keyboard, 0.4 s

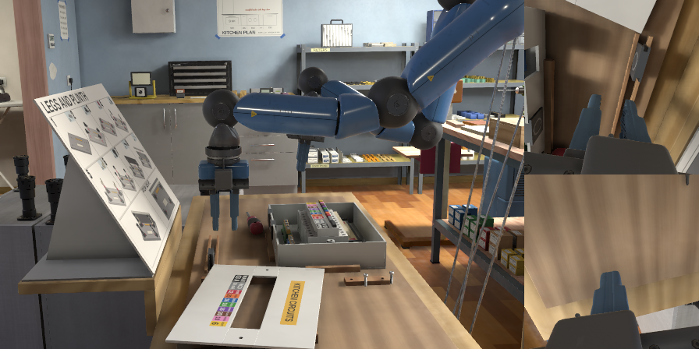R 98 298 1532, -14 99 -1, -99 -14 -5, 0. L -78 329 1117, -1 100 0, -100 -1 -5, 25. Base. Camera 414, 0 20 98, 100 1 0

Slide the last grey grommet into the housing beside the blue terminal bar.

L> a23 f6 s42
